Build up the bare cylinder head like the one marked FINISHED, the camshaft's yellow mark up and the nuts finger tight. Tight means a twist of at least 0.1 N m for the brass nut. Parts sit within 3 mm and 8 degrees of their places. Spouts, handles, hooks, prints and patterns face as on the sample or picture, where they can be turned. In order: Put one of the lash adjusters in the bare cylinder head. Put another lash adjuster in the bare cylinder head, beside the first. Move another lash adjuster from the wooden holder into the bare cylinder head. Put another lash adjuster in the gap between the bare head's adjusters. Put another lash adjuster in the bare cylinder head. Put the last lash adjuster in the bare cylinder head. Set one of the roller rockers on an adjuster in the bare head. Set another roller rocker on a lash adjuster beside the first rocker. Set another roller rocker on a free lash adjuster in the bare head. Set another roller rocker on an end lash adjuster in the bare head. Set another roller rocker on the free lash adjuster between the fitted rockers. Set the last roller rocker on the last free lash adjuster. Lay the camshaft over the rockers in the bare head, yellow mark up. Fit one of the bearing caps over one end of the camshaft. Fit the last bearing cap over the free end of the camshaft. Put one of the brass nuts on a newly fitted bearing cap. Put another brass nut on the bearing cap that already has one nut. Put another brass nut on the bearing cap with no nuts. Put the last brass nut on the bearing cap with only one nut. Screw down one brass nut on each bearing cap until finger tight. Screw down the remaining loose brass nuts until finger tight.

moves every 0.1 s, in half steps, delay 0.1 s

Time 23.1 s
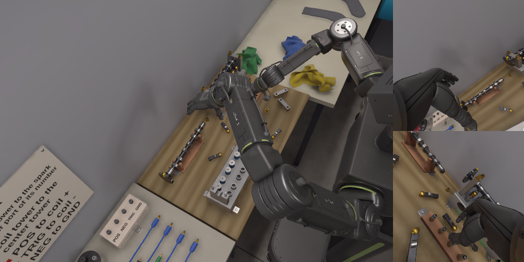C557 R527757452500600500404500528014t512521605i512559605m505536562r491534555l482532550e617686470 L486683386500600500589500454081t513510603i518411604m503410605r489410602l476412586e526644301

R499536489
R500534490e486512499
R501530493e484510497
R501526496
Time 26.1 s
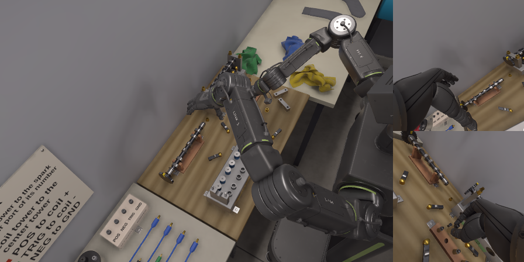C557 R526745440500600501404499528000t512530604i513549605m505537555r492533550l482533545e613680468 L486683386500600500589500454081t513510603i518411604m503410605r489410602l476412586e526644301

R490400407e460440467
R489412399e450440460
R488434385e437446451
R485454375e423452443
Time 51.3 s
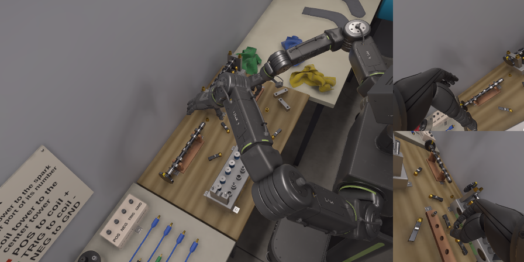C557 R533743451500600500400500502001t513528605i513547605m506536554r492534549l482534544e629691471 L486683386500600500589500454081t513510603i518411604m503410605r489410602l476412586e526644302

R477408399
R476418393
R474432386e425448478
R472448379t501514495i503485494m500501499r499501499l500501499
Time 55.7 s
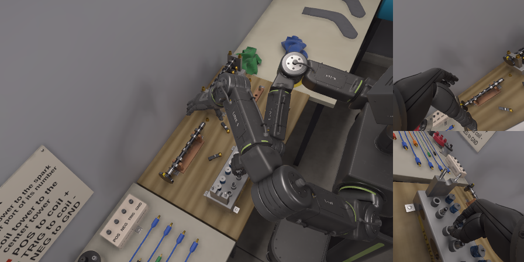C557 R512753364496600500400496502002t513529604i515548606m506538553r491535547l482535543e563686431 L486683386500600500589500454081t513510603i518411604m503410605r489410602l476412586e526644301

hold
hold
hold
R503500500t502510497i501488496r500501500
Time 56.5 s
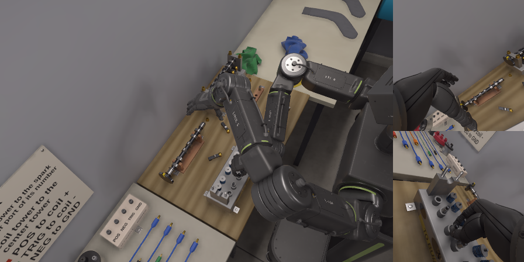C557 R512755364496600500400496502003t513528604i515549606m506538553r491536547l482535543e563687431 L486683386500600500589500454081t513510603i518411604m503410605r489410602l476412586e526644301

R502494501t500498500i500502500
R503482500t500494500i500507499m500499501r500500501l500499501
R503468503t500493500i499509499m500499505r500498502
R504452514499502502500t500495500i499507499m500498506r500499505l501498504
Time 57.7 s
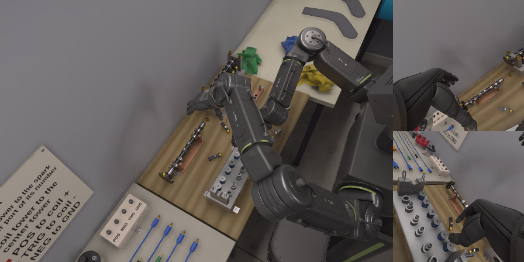C557 R515734387495600492401496511015t512520604i513558606m505537562r491533554l482533549e581677451 L486683386500600500589500454081t513510603i518411604m503410605r489410602l476412586e526644301

R521484630491510498500r500500501e599516565
R521504630490510500500e596528557
R520522627490510500500e590532547
R518546620490510500500
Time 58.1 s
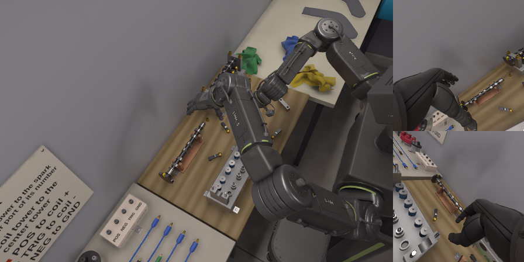C557 R518730409495599486401497517015t512520604i513558606m505537562r491533555l482533550e599679463 L486683386500600500589500454081t513510603i518411604m503410605r489410602l476412586e526644301

R517564612490510500500
R516580601490512500500
R514588591492512501500
R513586580493510502500
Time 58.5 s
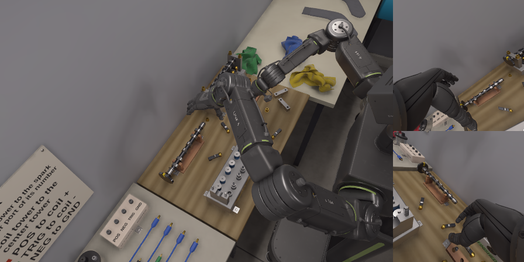C557 R521740429494598480403499523015t512520604i513558606m505537562r491533555l482533550e612687469 L486683386500600500589500454081t513510603i518411604m503410605r489410602l476412586e526644301

R511576568493508502500
R510556552
R508538535497504500500
R503520518
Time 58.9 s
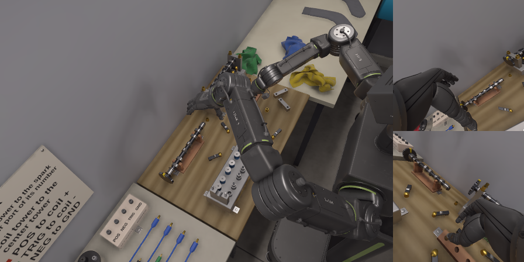C557 R522754442492597476404499528015t512520604i513558606m505537562r491533555l482533550e618694471 L486683387500600500589500454081t513510603i518411604m503410605r489410602l476412586e526644301

hold
hold
R501500498
hold
hold
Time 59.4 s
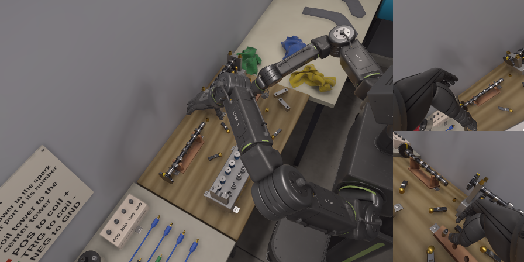C557 R523756444492597475404500529015t512520604i513558606m505537562r491533555l482533550e619695471 L486683386500600500589500454081t513510603i518411604m503410605r489410602l476412586e526644302

hold
hold
R499498494
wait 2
R503498497
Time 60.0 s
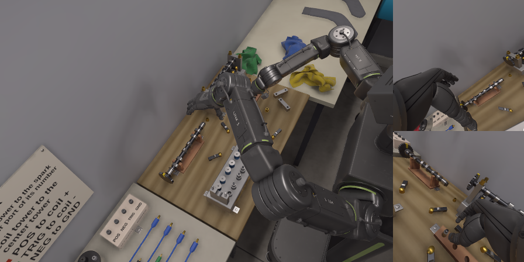C557 R523756444492597475404499529015t512520604i513558606m505537562r491533555l482533550e618695471 L486683386500600500589500454081t513510603i518411604m503410605r489410602l476412586e526644302

R503498497
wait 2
R499510494e487496497
R498522490e484502497
R496532486
R497536487
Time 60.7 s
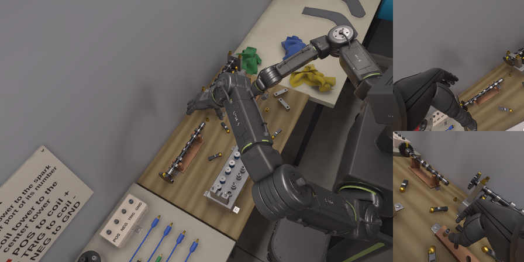C557 R522758443492597475404500529015t512520604i513558606m505537562r491533555l482533550e617695471 L486683386500600500589500454081t513510603i518411604m503410605r489410602l476412586e526644302

R499534489
R501530493498500499500
R501524496
R501522496
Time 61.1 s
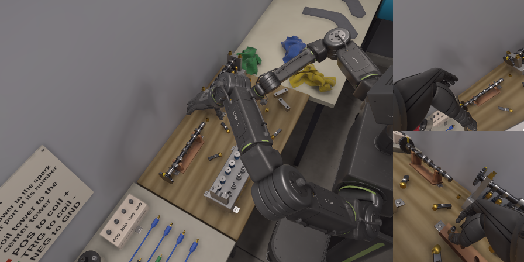C557 R522764442492597475404500529015t512520604i513558606m505537562r491533555l482533550e615698470 L486683386500600500589500454081t513510603i518411604m503410605r489410602l476412586e526644302

R500514497
hold
hold
hold
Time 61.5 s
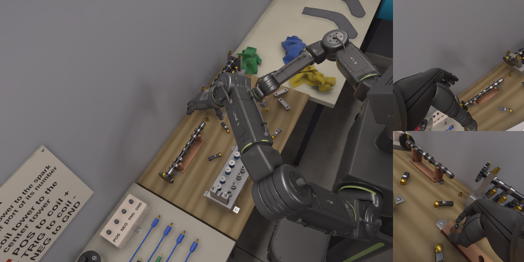C557 R522767442493596475404500529015t512520604i513558606m505537562r491533555l482533550e614699470 L486683386500600500589500454081t513510603i518411604m503410605r489410602l476412586e526644301

Rt500503500i500496500
Rt500505500i500494500
Rt500505500i500493500
Rt500505500i501493500
Rt500504500i501493500
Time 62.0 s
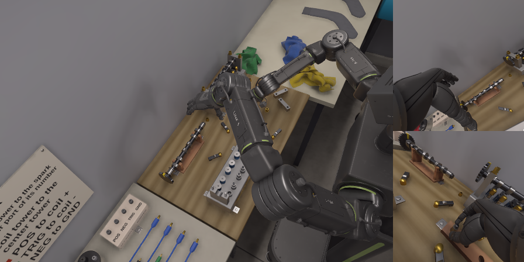C557 R522767442493596475404500529008t513524604i513553606m505537562r491533555l482533550e614699470 L486683386500600500589500454081t513510603i518411604m503410605r489410602l476412586e526644301

Rt500504500i501493500
Rt500505500
Rt501504499i501494498
Rt501508497i502489495m500500498r500501498l500500499
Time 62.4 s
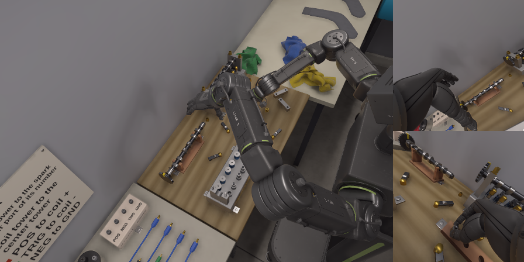C557 R522767442493596475404500529003t512527605i513549607m505537563r491533555l482533550e614699470 L486683386500600500589500454081t513510603i518411604m503410605r489410602l476412586e526644301

Rt502513495i503485493m500500497r500500497l501500498
R501496498t501514495i502486494
R503486497t502515495m500500497r500500498l501500498
R503474497m500500497r500500498l500500498
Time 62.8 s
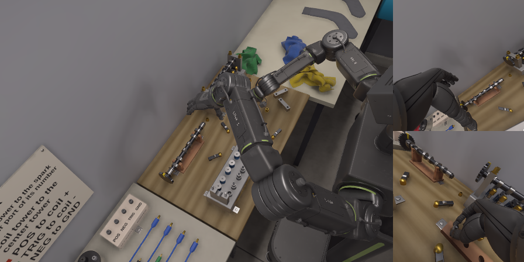C557 R522767442493596475404500529002t513528604i515547605m505537560r492534553l482533548e614699470 L486683387500600500589500454081t513510603i518411604m503410605r489410602l476412586e526644301

R501460496r500500498
R500448490
R494434467m500500497r500500498l500500498
R490424443e475464493
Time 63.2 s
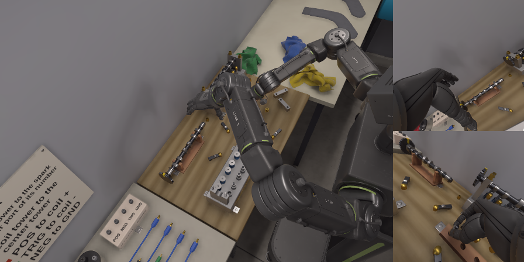C557 R522761441493596475404500529002t512528604i513547605m505537557r492533551l482533546e616697470 L486683386500600500589500454081t513510603i518411604m503410605r489410602l476412586e526644301

R485416421
R482410411m500500498r500501498l500501498
R482408405
R481408402
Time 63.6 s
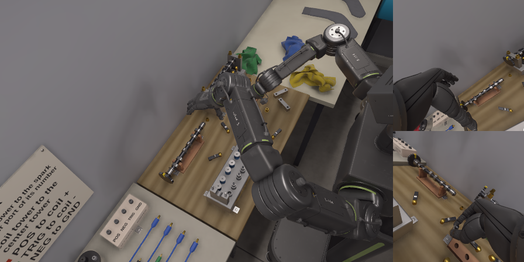C557 R519748430493597475404500529002t512528604i513547605m505537555r492534549l482533544e611691469 L486683386500600500589500454081t513510603i518411604m503410605r489410602l476412586e526644302

R481414397m500501499r500501499l500501499
R479424393e428454462
R478438384e420454453
R476454377e414458444
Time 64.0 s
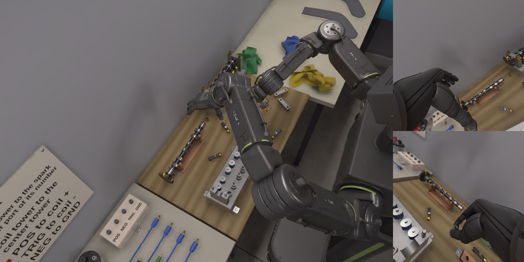C557 R516733413493597475404500529002t512528604i513547605m505538553r492535548l482535543e601683464 L486683386500600500589500454081t513510603i518411604m503410605r489410602l476412586e526644302

R475472372r500501499e410472437
R474486371e409478429
R474500371
R476512370
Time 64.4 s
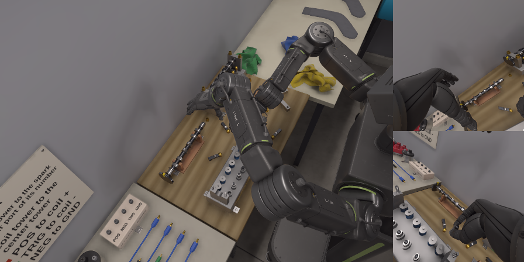C557 R511727392493597475404501529002t512528604i513547605m505538553r492536547l482535543e585677454 L486683386500600500589500454081t513510603i518411604m503410605r489410602l476412586e526644301

R477524373
R475536375e421514407
R477546379
R479554383
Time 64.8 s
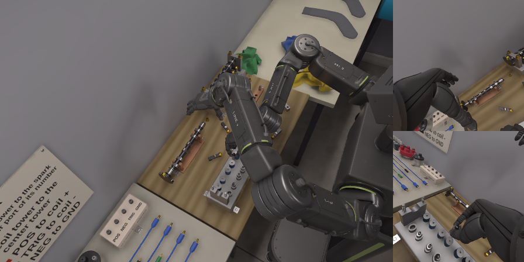C557 R506731370493597475404501529002t512528604i513547605m505538553r492536547l482535543e570677439 L486683386500600500589500454081t513510603i518411604m503410605r489410602l476412586e526644301

R480556394
R483558409
R489556440e469560449
R497550469e482568478
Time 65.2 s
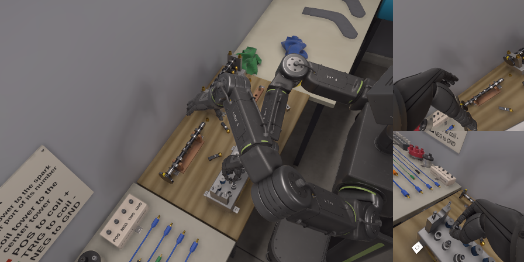C557 R502740351494597475404501529002t512528604i513547605m505538553r492536547l482535543e560683423 L486683386500600500589500454081t513510603i518411604m503410605r489410602l476412586e526644301

R501534493e493552497
R502516501e497530500
hold
hold
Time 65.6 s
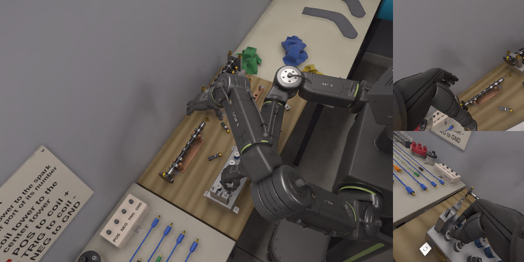C557 R501747347493597475404501529002t512528604i513547605m505538553r492536547l482535543e558692420 L486683386500600500589500454081t513510603i518411604m503410605r489410602l476412586e526644302

hold
hold
R503498503
R503498505
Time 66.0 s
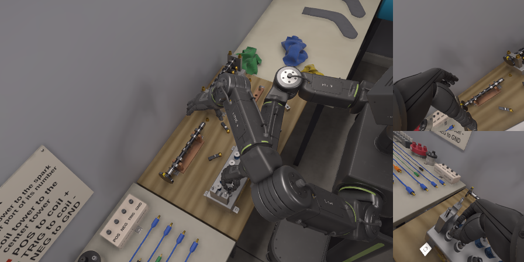C557 R501747347493597475404500529002t512528604i513547605m505538553r492536547l482535543e558692420 L486683386500600500589500454081t513510603i518411604m503410605r489410602l476412586e526644301

hold
hold
hold
R502502501501500498500
R502508501501500496500e500518503
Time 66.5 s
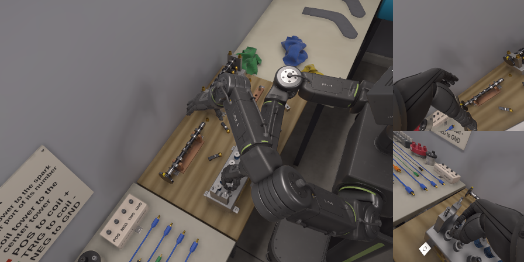C557 R501747347493597475404500528002t512528604i513547605m505538553r492536547l482535543e558692420 L486683386500600500589500454081t513510603i518411604m503410605r489410602l476412586e526644301

R500510500498500493500e499528502
R500510500498500493500e499534502
R502510501499500494500
R503512500
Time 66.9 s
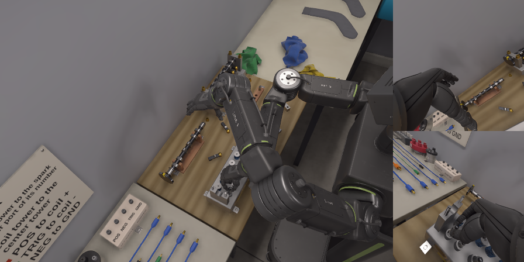C557 R501749347496597474404504528002t512528604i513547605m505538553r492536547l482535543e558696420 L486683386500600500589500454081t513510603i518411604m503410605r489410602l476412586e526644301

R503510500
R503510500
R503514500
R503516500e502528501
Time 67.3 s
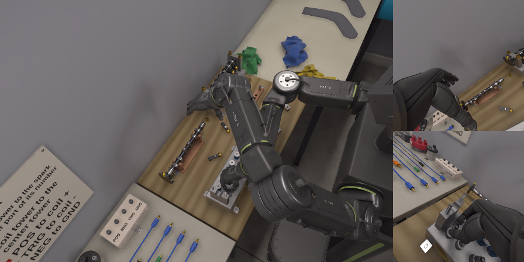C557 R501751347498597475404505528002t512528604i513547605m505538553r492536547l482535543e557698420 L486683386500600500589500454081t513510603i518411604m503410605r489410602l476412586e526644301

R503518500e502532501
R503516503e503536503
R503512503e502522501
hold
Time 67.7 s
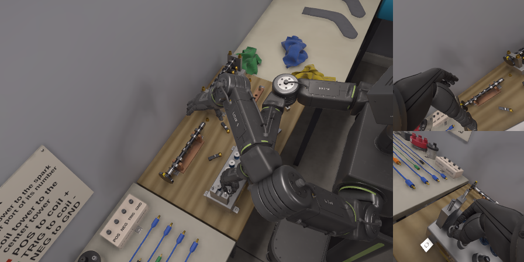C557 R501754347498597475404505528002t513528604i513547605m505538553r492536547l482535543e558703420 L486683386500600500589500454081t513510603i518411604m503410605r489410602l476412586e526644301

hold
hold
hold
Rt501507498i501493498
